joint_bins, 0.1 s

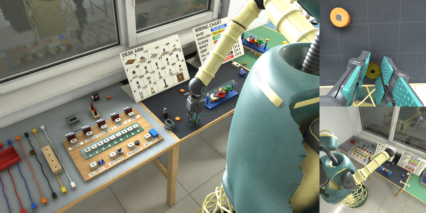R joints 108 4 40 118 -95 -40 -71, 519 62 32, 0 0 -100, -4 -100 0, 21. Torso joints 703. Base. Camera -362 565 1017, 71 -25 -66, -33 -94 0

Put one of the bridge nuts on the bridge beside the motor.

134 132 132 131 135 125 123 26 128 128 128 128
